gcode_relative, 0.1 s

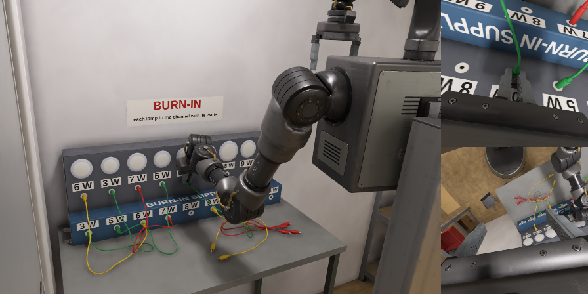R 313 49 634, 0 0 -100, 0 100 0, 110. L 615 424 158, 49 13 -86, -24 97 1, 12. Base. Camera -603 599 712, 92 -23 -32, -23 -97 5

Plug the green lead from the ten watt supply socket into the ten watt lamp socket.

T2 G91 G1 X0.0 Y0.0 Z0.0 A0.0 B0.0 C0.0 S27.6
